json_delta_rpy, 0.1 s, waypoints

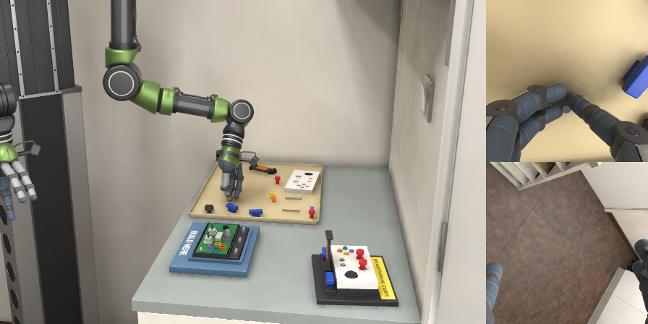R 309 -221 1003, 58 0 -82, 82 0 58, 126, tips 0 -75 146, 12 74 147, -12 74 147. L 270 408 857, -2 5 -100, 44 -90 -5, 3, tips 0 10 147, 12 -10 146, -12 -11 148. Base. Camera 1600 -653 1534, -73 61 -32, 64 77 0

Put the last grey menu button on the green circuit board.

{"right": {"position": {"x": 0.5, "y": 0.6, "z": 0.0}, "index": {"index_x": 0.0, "index_y": -0.1, "index_z": 0.0}, "middle": {"middle_x": 0.0, "middle_y": -0.1, "middle_z": 0.0}}, "left": {"position": {"x": 0.0, "y": 0.2, "z": -0.7}, "rotation": {"roll": 0.0, "pitch": 0.1, "yaw": 0.9}, "grip": 0.00, "thumb": {"thumb_x": 0.0, "thumb_y": -4.6, "thumb_z": -2.3}, "index": {"index_x": 0.0, "index_y": 0.1, "index_z": 0.0}, "middle": {"middle_x": 0.0, "middle_y": 8.1, "middle_z": -4.1}}, "base": {"forward": 0.5, "left": 0.0, "turn_left": 0.0}}
